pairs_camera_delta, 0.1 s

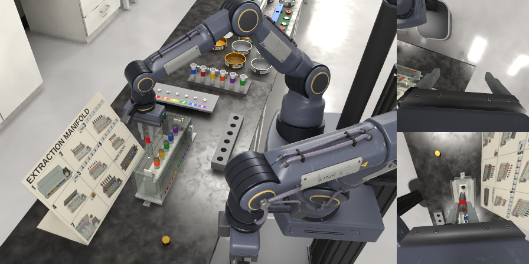R -152 12 1160, 0 70 71, -94 -24 23, 18. L 79 229 734, 0 70 71, -8 71 -70, 110. Base. Camera 1115, 0 -70 -71

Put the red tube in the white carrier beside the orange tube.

R: position x=-4 y=+28 z=+24 rotation rx=-0.1 ry=-0.2 rz=+0.2 grip=-18 | L: position x=+0 y=+0 z=+0 | base forward=+0 left=+0 turn_left=+0.0
